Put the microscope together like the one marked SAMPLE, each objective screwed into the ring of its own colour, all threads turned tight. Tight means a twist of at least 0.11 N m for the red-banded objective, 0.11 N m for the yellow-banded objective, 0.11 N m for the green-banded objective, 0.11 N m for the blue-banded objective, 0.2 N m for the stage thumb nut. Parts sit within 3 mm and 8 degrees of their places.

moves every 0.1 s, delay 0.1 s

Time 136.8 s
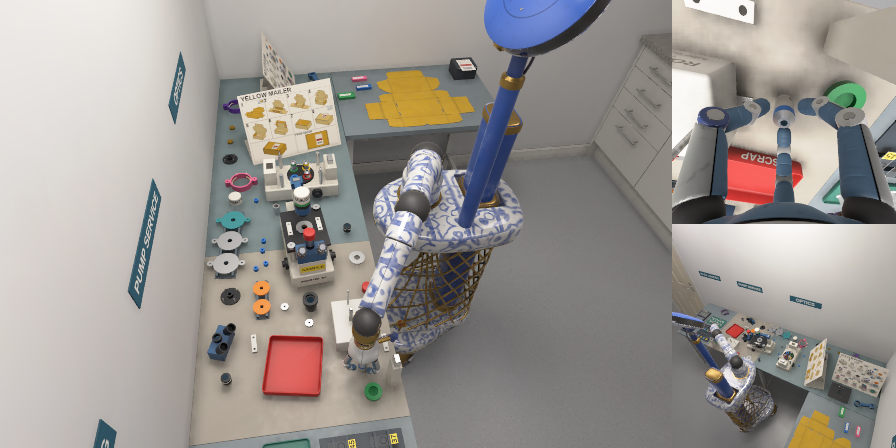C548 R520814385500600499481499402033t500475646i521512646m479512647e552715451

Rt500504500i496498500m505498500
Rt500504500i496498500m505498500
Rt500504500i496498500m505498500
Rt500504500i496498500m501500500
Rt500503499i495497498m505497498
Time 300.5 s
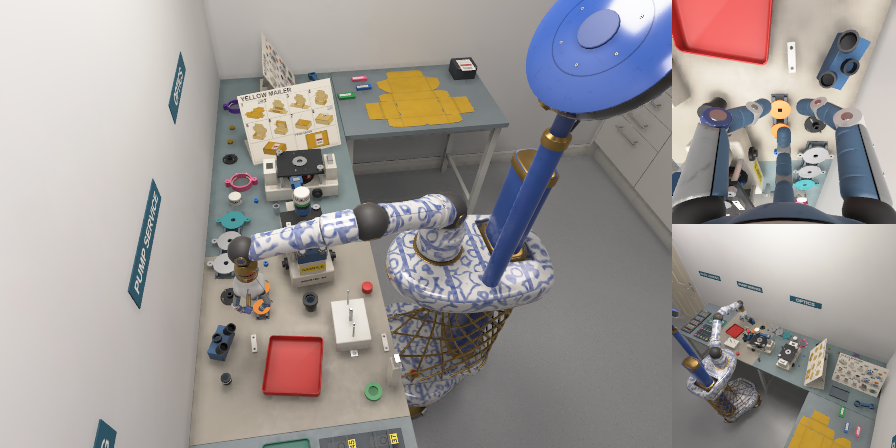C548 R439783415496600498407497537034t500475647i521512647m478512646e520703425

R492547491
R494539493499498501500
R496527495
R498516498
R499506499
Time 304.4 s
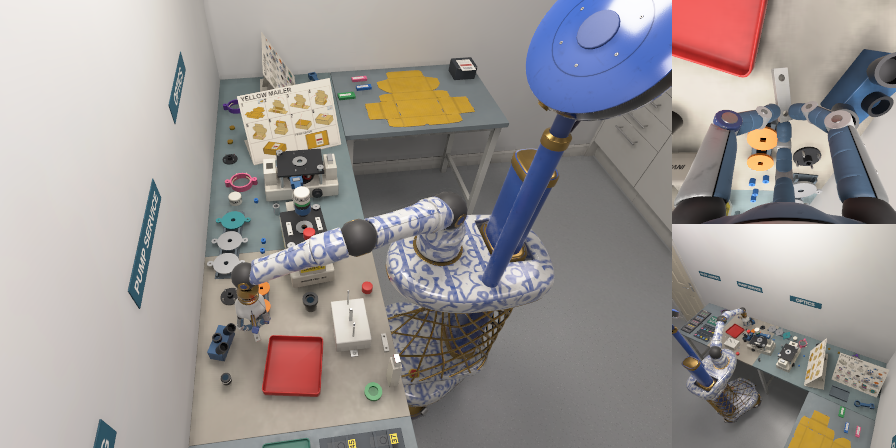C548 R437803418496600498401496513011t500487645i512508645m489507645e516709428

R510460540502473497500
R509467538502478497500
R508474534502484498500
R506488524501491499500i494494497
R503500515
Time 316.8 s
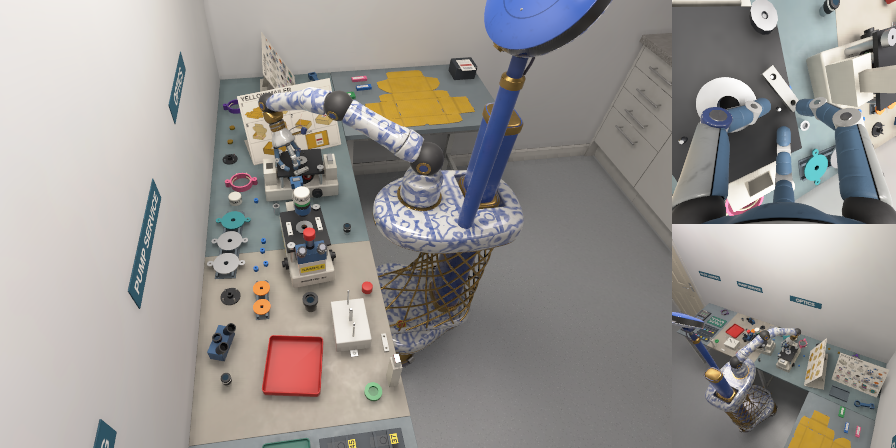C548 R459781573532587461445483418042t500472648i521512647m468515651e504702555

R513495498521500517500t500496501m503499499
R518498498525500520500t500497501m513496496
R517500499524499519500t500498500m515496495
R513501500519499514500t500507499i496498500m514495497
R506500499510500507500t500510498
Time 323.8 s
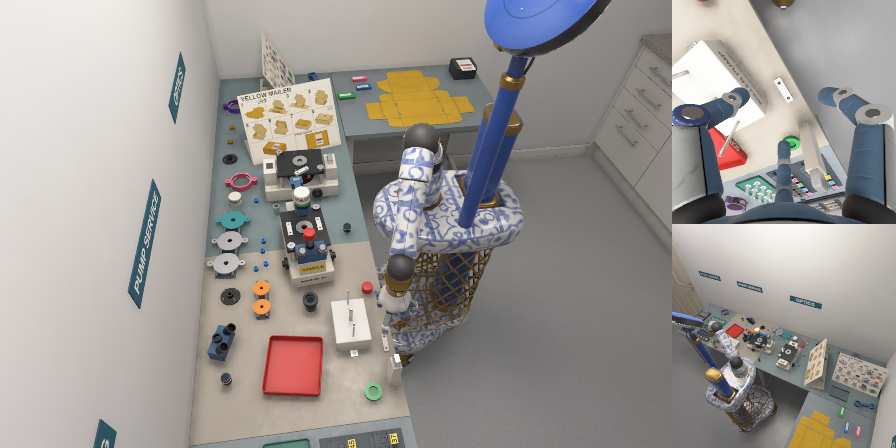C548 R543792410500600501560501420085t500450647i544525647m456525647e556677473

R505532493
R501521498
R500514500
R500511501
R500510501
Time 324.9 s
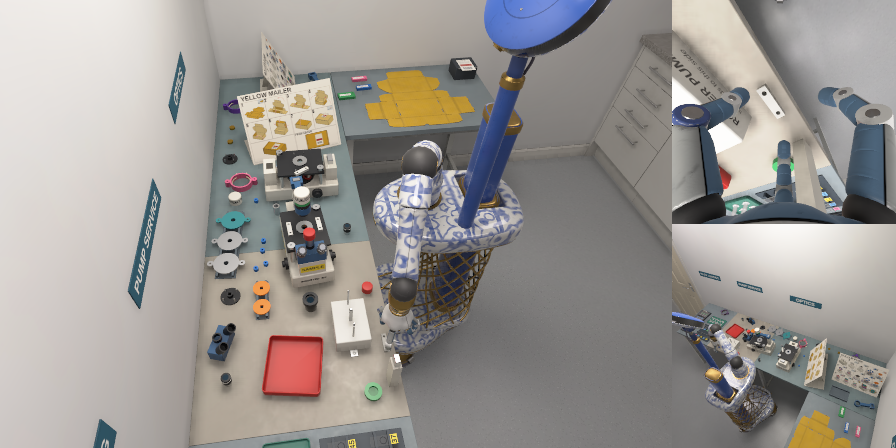C548 R545808407500600500561500420085t500450647i544525647m456525647e555688463

R499524500499500500500
R500522500
R500517501
R500512500
R500506500
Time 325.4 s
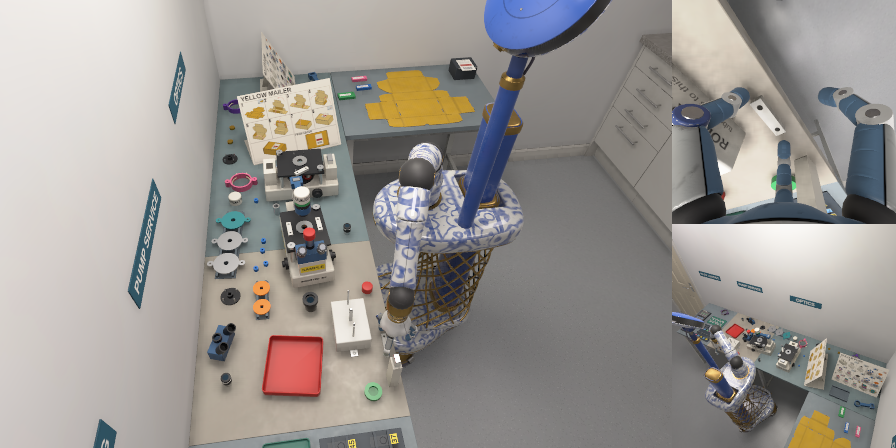C548 R545820407500600499561499420085t500450647i544525647m456525647e554695459

hold
hold
Rt500502500i497499500m502499500
Rt500505499i496498500m504498500
Ri496498500
Rt500505500i496498500m504497500
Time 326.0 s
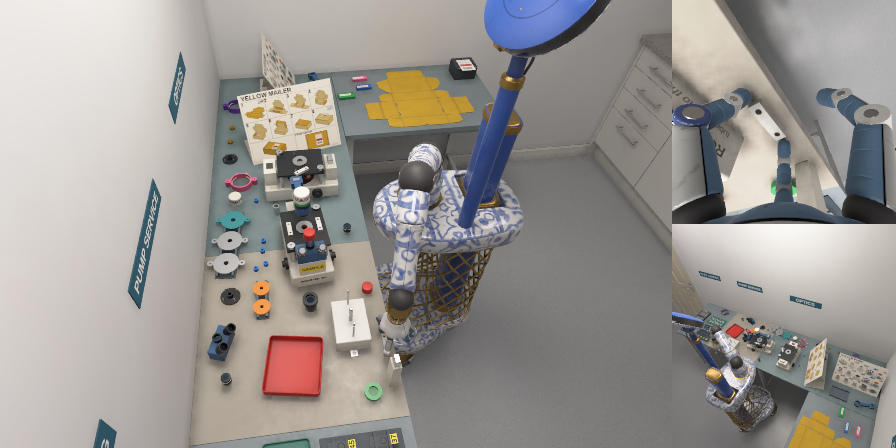C548 R545821407500600499561499420079t500453647i541524647m458524647e554695459

Rt500505500i496498500m504497500
Rt500505500i496498500m504497500
Rt500505500i496497500m505498500
Rt500501500i496497500m501500500
Rt500499500i496497500
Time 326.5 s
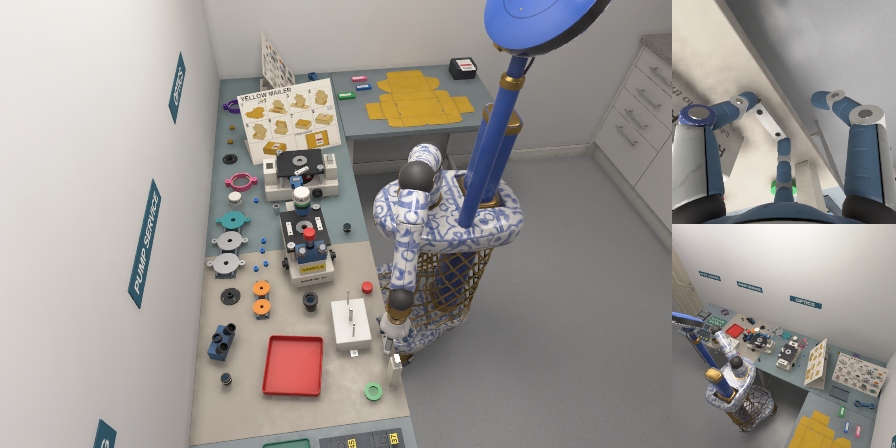C548 R545821407500600499561499420068t500459647i535520647m463522647e554695459

Ri495498500
Ri495498500
Ri495498500
Ri495497500
Ri495497500
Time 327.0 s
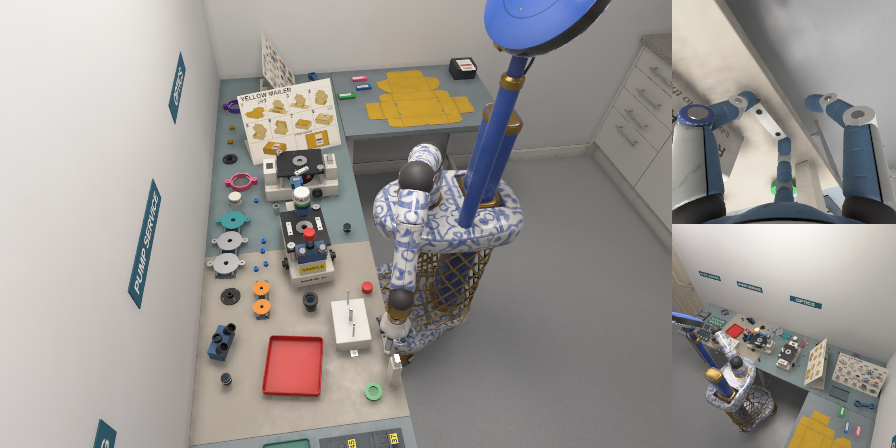C548 R545821407500600499561499420064t500457647i529517647m463522647e554695459

Ri495497500
Ri495497500
Ri495497500
Ri495497500
Ri495497500
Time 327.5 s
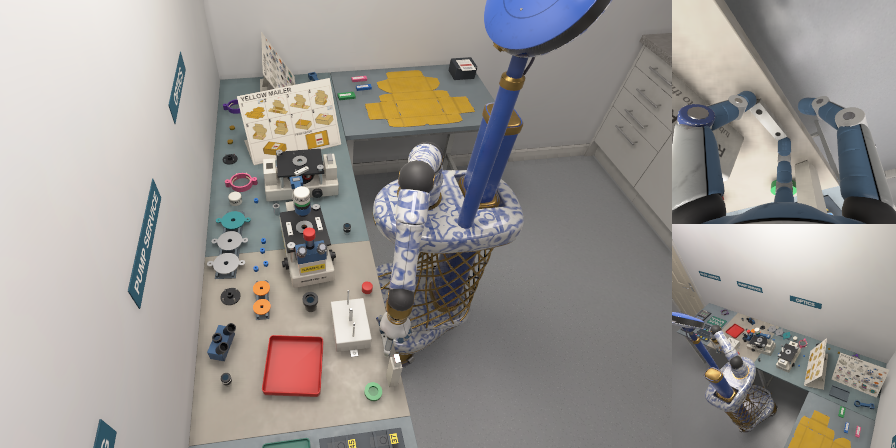C548 R545821407500600499561499420058t500457647i522513647m463522647e554695459

Ri495497500
Ri495497500
Ri495497500
Ri495497500
Ri495497500
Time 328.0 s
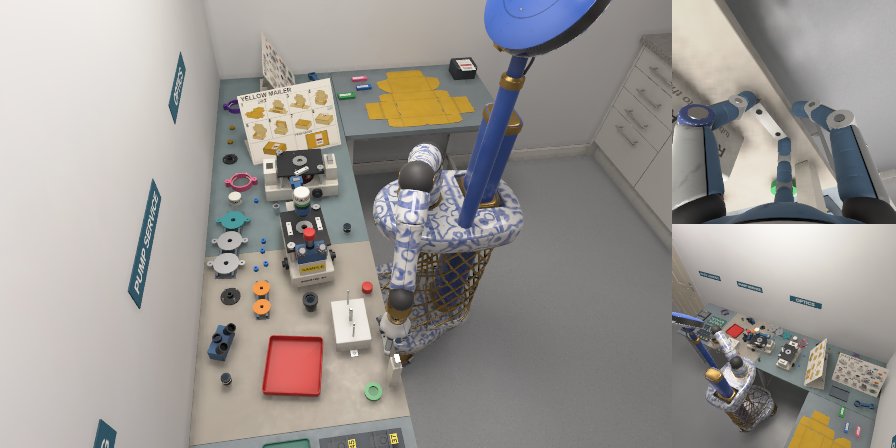C548 R545821407500600499561499420053t500457647i515509647m463522647e554695459

Ri495497500
Ri495497500
Ri495497500
Ri495497500
Ri495497500
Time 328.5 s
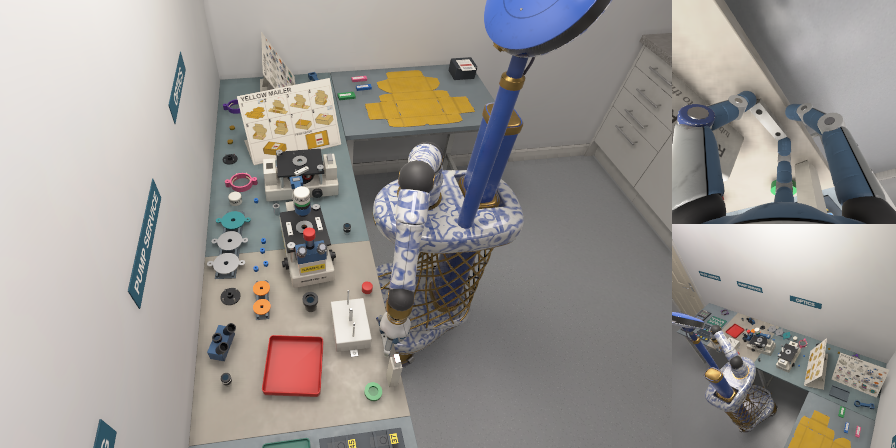C548 R545821407500600499561499420048t500457647i508505647m463522647e554695459

Rt500504499i496497497m505497499
Rt500508499i493496495m509494498
R500500500t500508499i492495494m510494498
Rt500508499m508493498
Rm507492498
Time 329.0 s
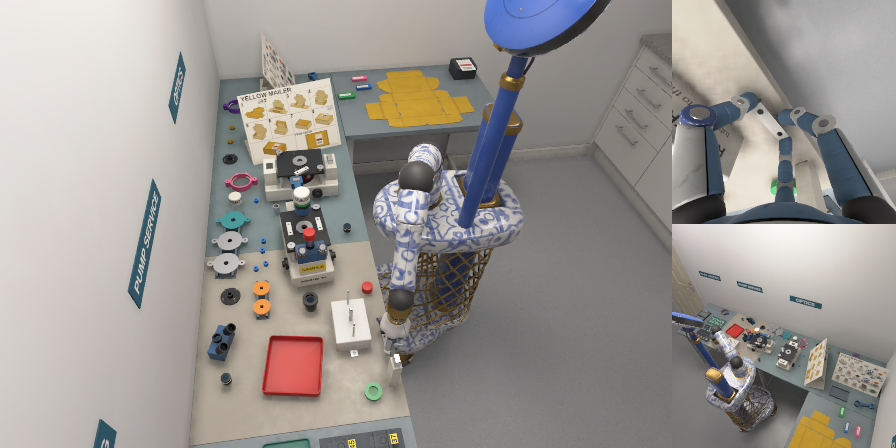C548 R545821407500600499561499420038t500460646i499500642m466523646e554695459

Rm506491498
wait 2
R500487500e504492504
R499473499e505483509
R498457497500501500500e504475515
R496445496500503500500m506490498e504471520
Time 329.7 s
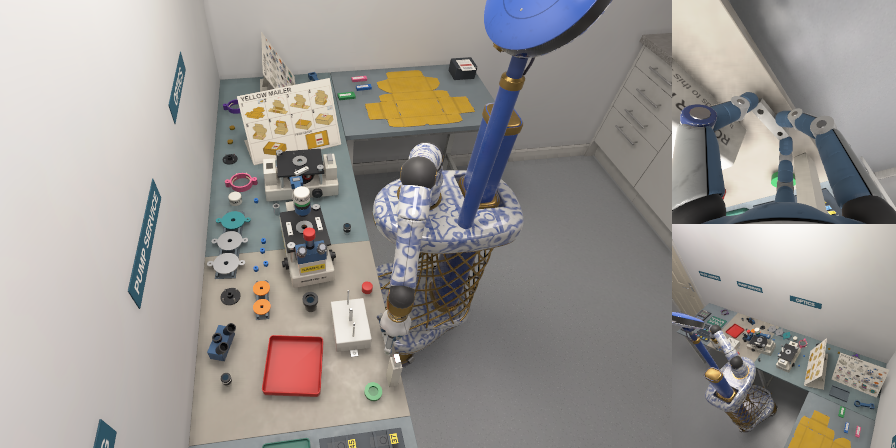C548 R545813407500600499560499420039t500460647i498499642m466523646e555689462

R494438498501509500500e506470524
R492437501501515500500e508471524
R490436506500522499500
R488438511500526499500
R485441517501529500500
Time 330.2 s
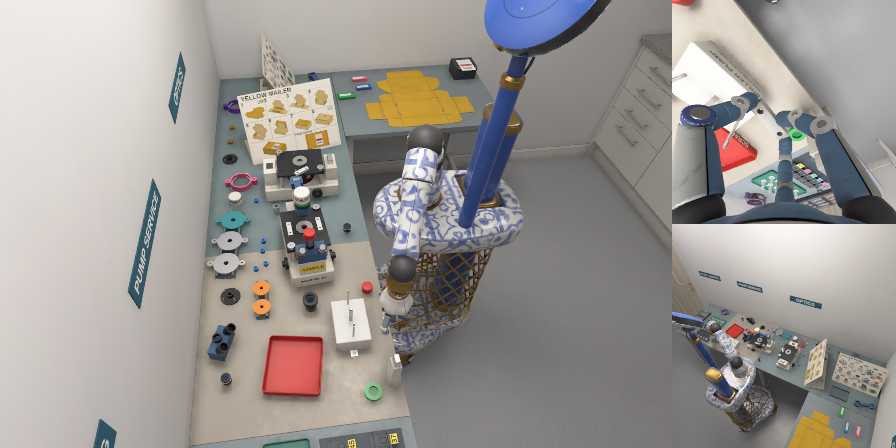C548 R541783407500600498542498409039t500459647i498499642m466522646e558675474

R482443523501532500500
R479448530501534500500m505490498
R476451536501537499500
R474458541501538499500
R472465545501539500500
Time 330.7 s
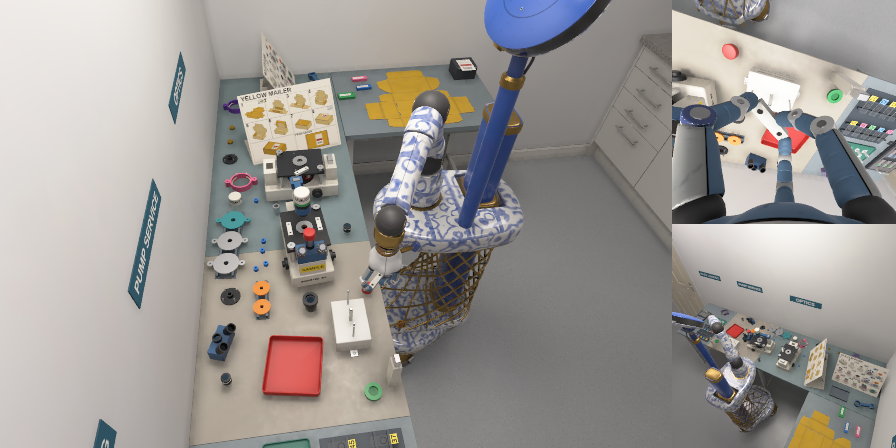C548 R531753421500600498482498402040t500459647i498499642m465521646e562662492

R470471548501539500500
R469476552501540500500
R469481554501541500500
R469485556501541500500
R469488557502540499500
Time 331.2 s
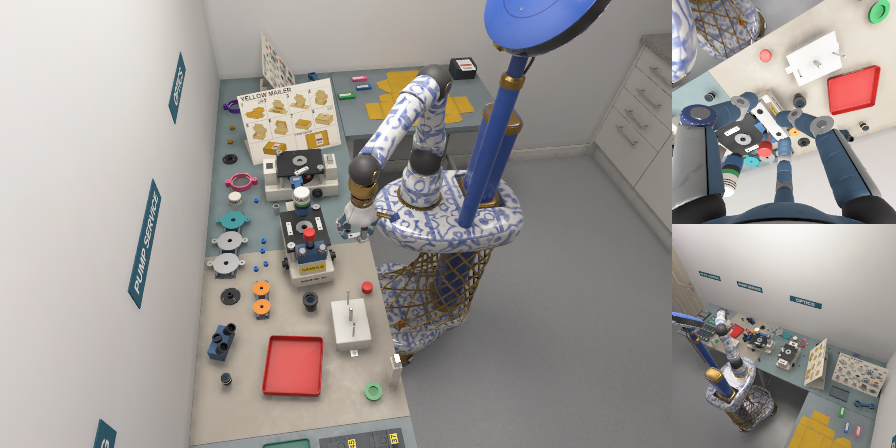C548 R514737450500600498416499445040t500459647i498499642m465521646e566654513

R469491557502539500500
R470495558501539500500
R472497559501539500500
R473499559501538500500
R474501558501537500500
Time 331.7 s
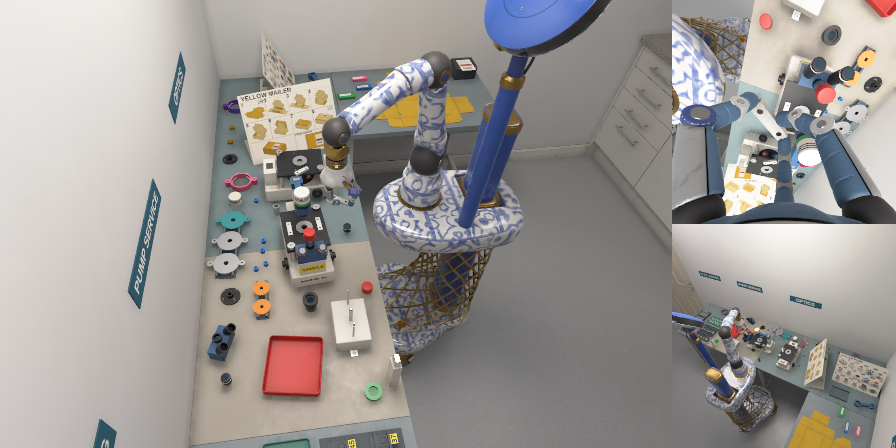C548 R498734482500600498401501516040t500459647i498499642m465521646e567653523

R475502560501538500500
R477503560502537500500
R478504560502537500500
R479505560501537500500
R480506560501537501500
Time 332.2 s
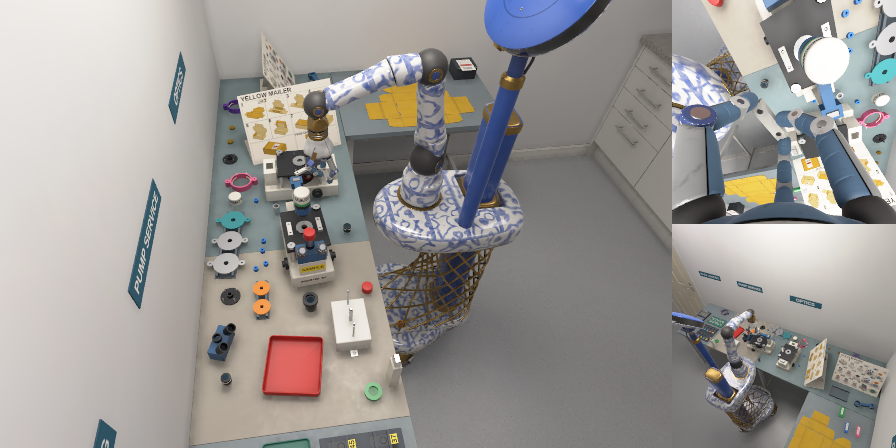C548 R485735514501600499435501576040t500459647i498499642m465521646e563654524

R481507562502538501500e480505492
R482508561502537500500
R482508561501536500500
R483510562501536500500
R484512562501535501500
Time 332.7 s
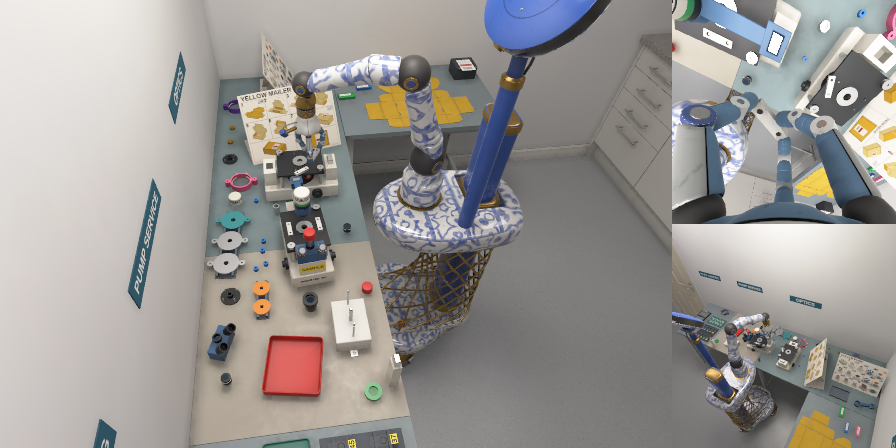C548 R476739548501600499500501600040t500459647i498499642m465521646e547658520

R484515560502534501500
R483517560502534500500
R484520559501531500500
R484525558501529501500
R485530555501526501500
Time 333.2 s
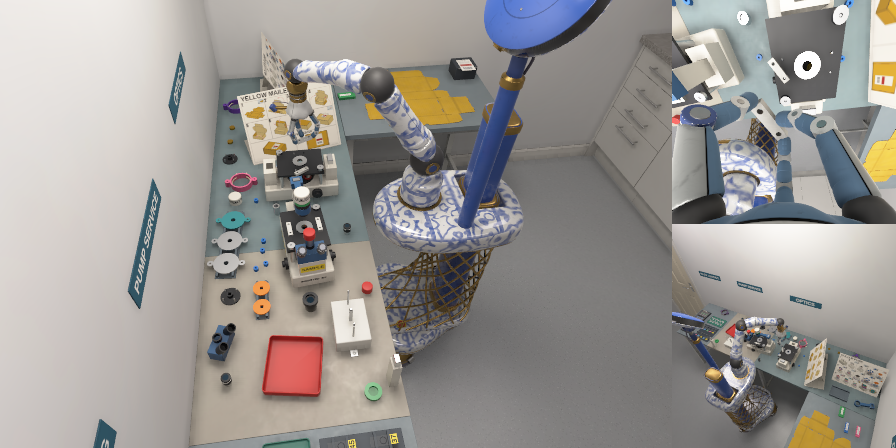C548 R467748580501600499558500581040t500459647i498499642m465521646e523671528

R486536551501522501500
R489543542501514501500
R493545532501506501500
R496537519
R498526508
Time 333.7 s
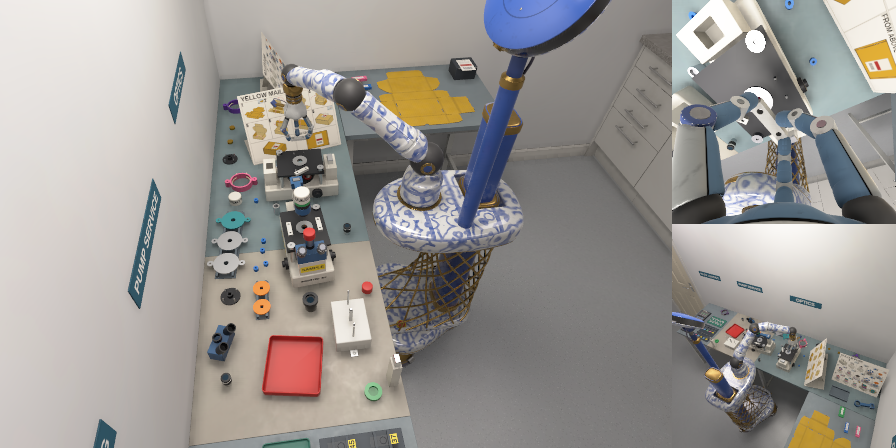C548 R462769603501600500579499561040t500459647i498499642m465521646e509687541

R500517502
R501513500
R500511500
R500510500
R501507500
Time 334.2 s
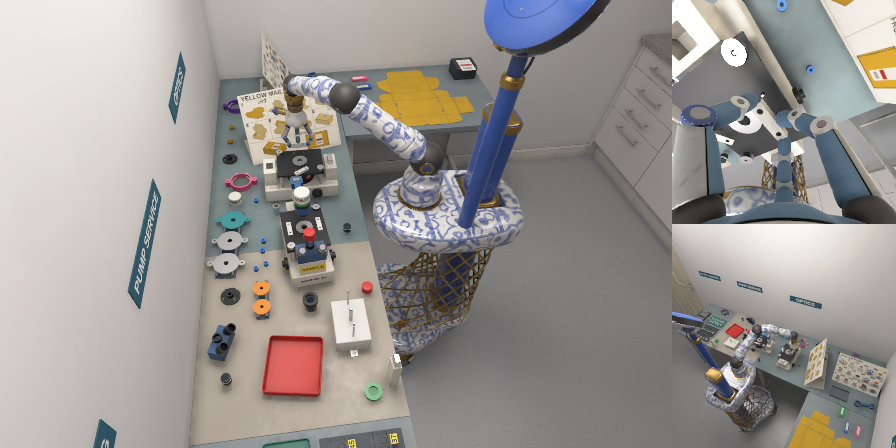C548 R462777605500600500579500562040t500459647i498499642m465521646e507689542

Re497503498
hold
hold
hold
hold
R498502499498500500500
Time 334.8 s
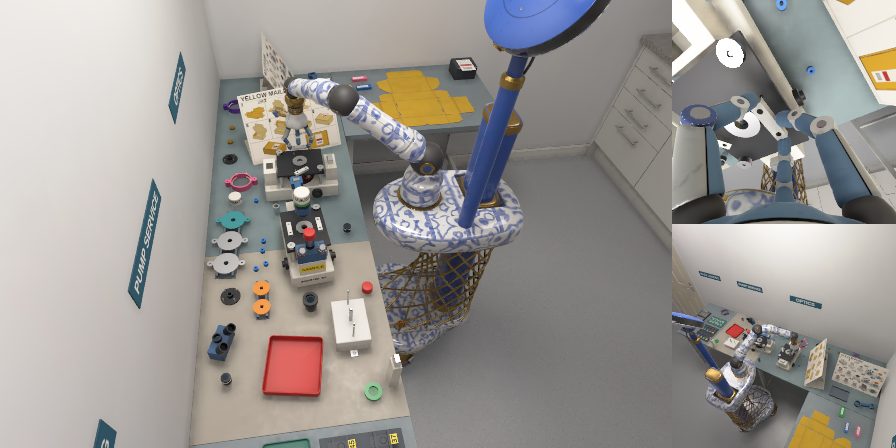C548 R462779605500600501579500562040t500459647i498499642m465521646e507690542

R497505499497501500500
R498506500
R499506500499500500500
R500507500
R500508500
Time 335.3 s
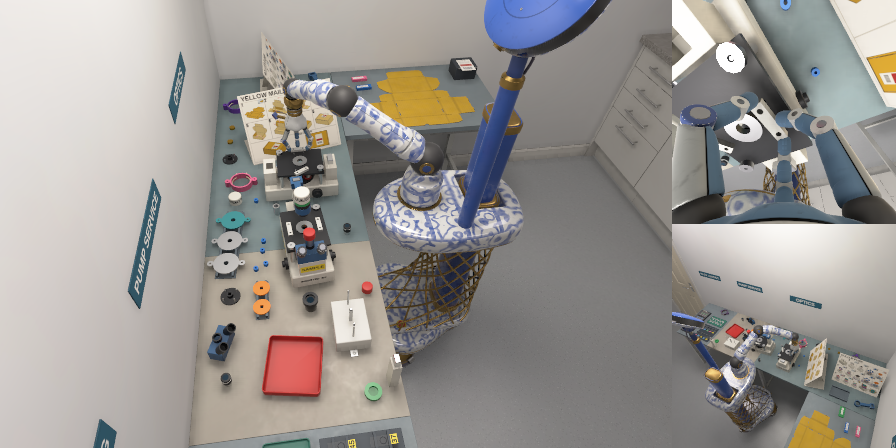C548 R461781604500600497579502561040t500459647i498499642m465521646e506692544

R500509500
R500508499
R500505500
R500502500
hold
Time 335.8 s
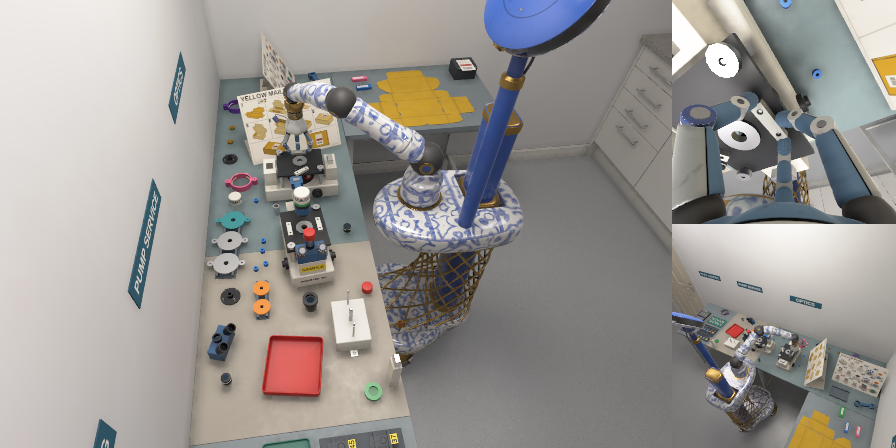C548 R461785604500600497579502561040t500459647i498499642m464521646e505694544

hold
Rt500506499m505494499
Rt500502500m502498500
Rt500499500m499500500
Rt500498500i501501500m499500500
Rt500498500i502501500m498500500
Rt500498500i503502500m498501500
Rt500494500i508505502m494503500
Rt500488500i520512504m488506500
Rt500485499i529516504m483509499
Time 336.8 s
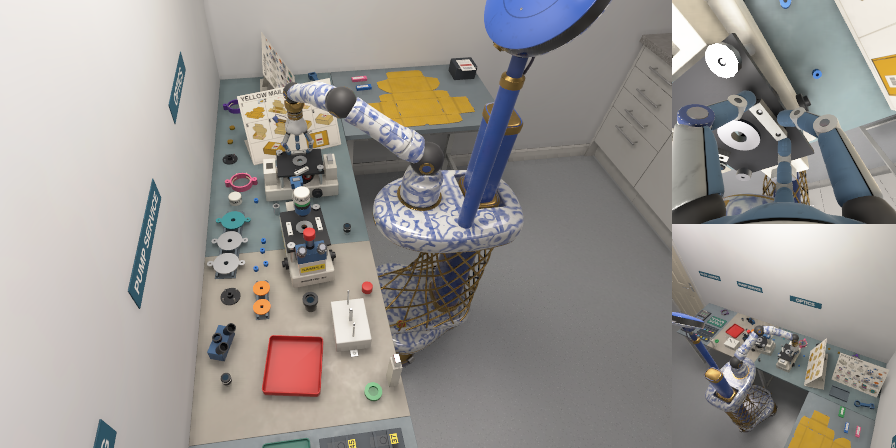C548 R461785604500600497579502561048t500454647i503502642m460524646e505694544

Rt500491500i529517503m484508499
Rt500498500i526515502m491505500
Rt500503500i518510500m501499500
Rt500505500i510506500m507496501
Rt500505500i505503500m508496501
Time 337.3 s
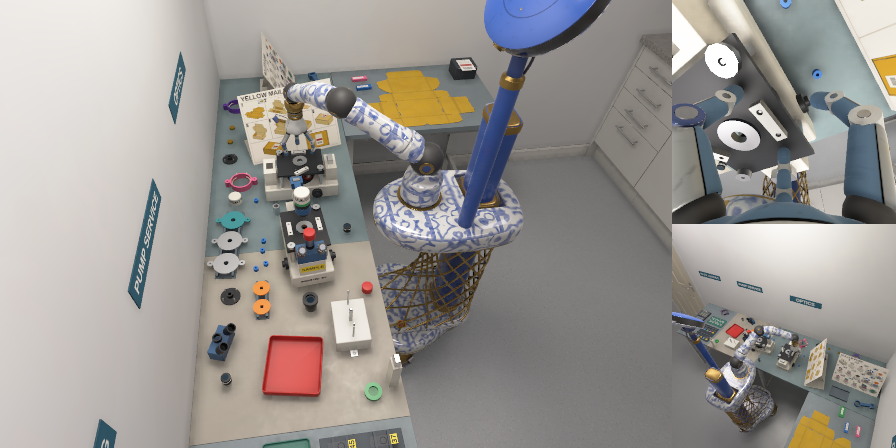C548 R461785604500600497579502561093t500445646i540523647m446531646e505694544

Rt500505500m507496500
Rm505497500
Rm504497500
Rm502499500
Rm502499500
hold
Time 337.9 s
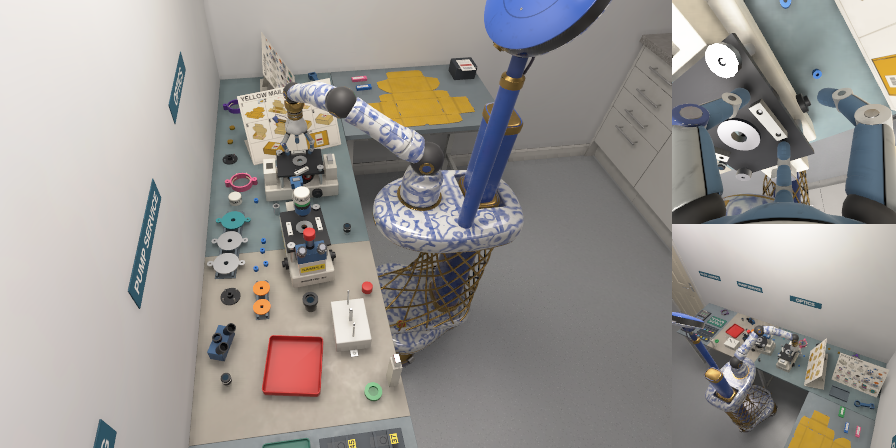C548 R461785604500600497579502561085t500450646i543525647m455526646e505694544

hold
R501486497500498500500t500505500i495497500m505497500
R502472492500494501500t500511500i490494500m510495500
R506469479500479501500t500512500i490494500m511494500
R510474467501464501500t500512500i489494500m510494500
R512481461501456501500t500512500i489494500m510494500
